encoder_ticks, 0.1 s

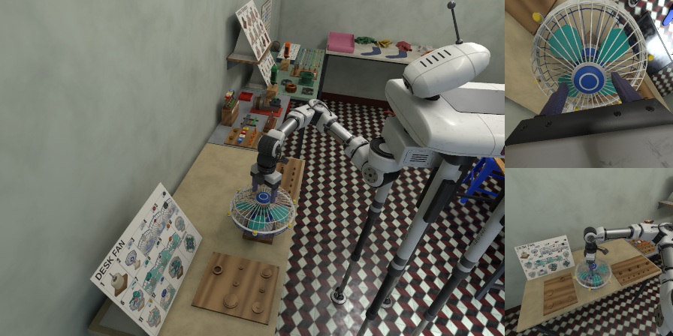R joints 56 103 -82 117 -75 91 13, 665 29 201, 0 0 -100, -75 66 0, 80. Torso joints 650. Base. Camera 732 970 1044, -1 -79 -61, -100 -2 5
2685,3218,1116,3376,1193,3088,2198,80,650,0,0,2048

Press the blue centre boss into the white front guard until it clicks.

2691,3242,1155,3370,1229,3111,2197,80,650,0,0,2048
